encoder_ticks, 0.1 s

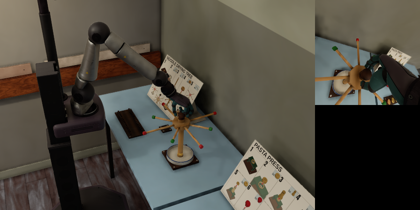R joints 33 20 9 110 -4 14 -1, 521 -197 1054, -1 -1 -100, 93 -37 -1, 43, tips 15 17 124, 24 76 125, 7 76 125, -10 40 66, -21 39 59. Torso joints 740. Base. Camera -46 -1614 2115, 25 80 -55, 95 -30 0
2427,2275,2152,3296,2002,2207,2039,43,15,17,124,24,76,125,7,76,125,-10,40,66,-21,39,59,740,0,0,2048

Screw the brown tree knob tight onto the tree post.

2692,2327,2409,3264,2164,2264,1636,44,15,17,124,24,76,125,7,75,125,-10,40,66,-21,39,59,740,0,0,2048
